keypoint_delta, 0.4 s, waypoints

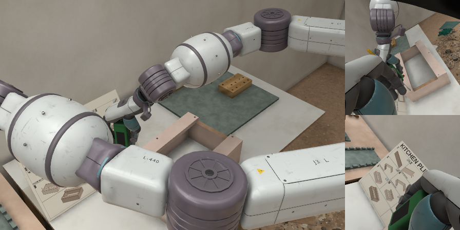R -155 811 863, 1 100 0, -96 1 28, 35, tips 18 29 152, 34 83 155, 10 85 154. L -250 671 657, -1 100 0, -59 0 -81, 51, tips 21 -22 153, 30 -93 155, 6 -93 155. Base. Camera 1078, 0 63 77, 100 0 0

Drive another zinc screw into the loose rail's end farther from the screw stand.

R499515501488499505517499497t509542485i498478493m498479491 L498500501497501496503501503t500500500i500500500m499500500 B500500500
